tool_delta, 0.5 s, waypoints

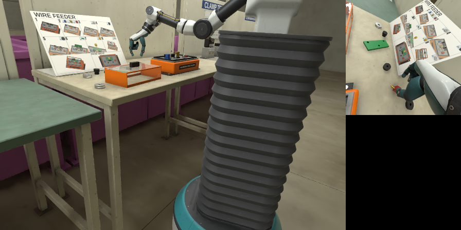R -200 159 1284, 0 100 -1, -95 -1 -31, 20, tips 15 22 124, 15 71 125, 6 43 74, -10 40 66, -22 39 59. Base. Camera 1089, 2 38 92, 100 -6 0

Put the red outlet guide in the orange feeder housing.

R508503496500499500501t500500500i500500500m500500500r500500500l500500500 B508480498
